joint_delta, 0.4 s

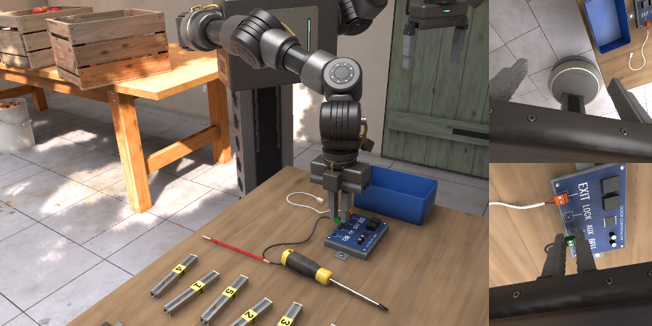R joints 97 -9 -141 38 -55 44 -158, 690 -95 52, 2 2 -100, 80 60 3, 14. L joints 133 12 -126 80 -74 46 151, 572 178 319, 0 0 -100, 0 -100 0, 110. Torso joints 594. Camera 1373 -471 548, -87 23 -43, 28 96 -5

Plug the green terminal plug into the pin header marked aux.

R499499497498502502500491 L501500499499499501499500 T499
